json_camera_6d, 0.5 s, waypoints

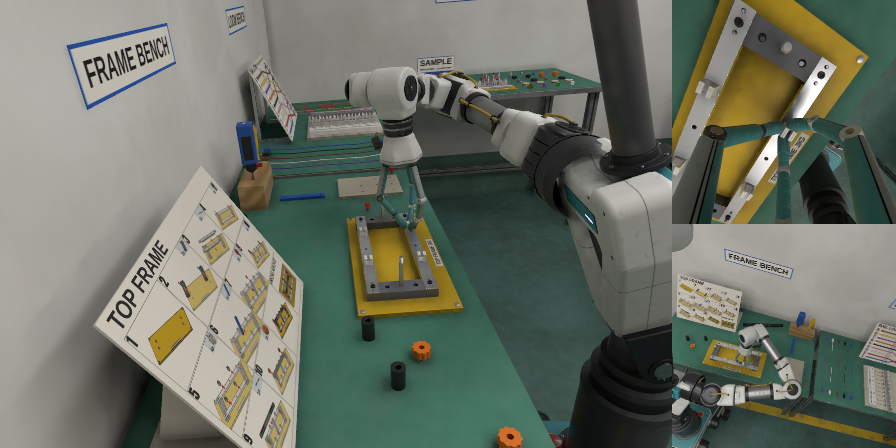R 157 -1 999, 15 89 44, 99 -16 -3, 5, tips 0 -6 199, 9 5 200, -10 5 200. Base. Camera 510, -7 -89 -46
{"arm": {"position": [0.157, -0.001, 0.999], "rotation": [-0.038, -0.435, 0.900, 0.987, -0.156, -0.033], "gripper": 0.005, "thumb": [0.000, -0.006, 0.199], "index": [0.009, 0.005, 0.200], "middle": [-0.010, 0.005, 0.200]}, "base": [0.000, 0.000, 0.000]}

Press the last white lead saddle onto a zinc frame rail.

{"arm": {"position": [0.158, 0.001, 1.001], "rotation": [-0.038, -0.435, 0.900, 0.987, -0.156, -0.033], "gripper": 0.000, "thumb": [0.000, 0.000, 0.197], "index": [-0.002, -0.001, 0.196], "middle": [0.001, -0.001, 0.196]}, "base": [0.000, 0.000, 0.000]}
